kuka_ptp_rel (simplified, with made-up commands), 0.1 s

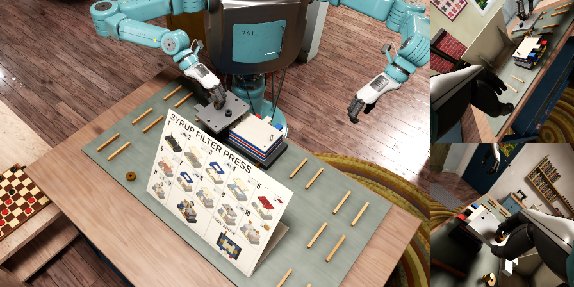R joints 105 75 -90 133 69 -44 30, 485 -198 171, 19 16 -97, 77 59 25, 27, tips 16 25 124, 25 67 125, 6 67 125. L joints 104 42 -74 71 107 -76 -37, 620 219 210, 0 0 -100, -41 91 0, 34, tips 15 -22 124, 21 -71 125, 4 -71 125. Torso joints 204. Base. Camera 1297 -248 1012, -61 3 -79, 10 99 -3

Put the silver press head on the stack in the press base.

R: PTP_REL {A1 0.01, A2 -5.27, A3 0.78, A4 0.88, A5 -5.73, A6 -8.83, A7 11.14}
R: GRIP(12.0)
L: GRIP(34.0)
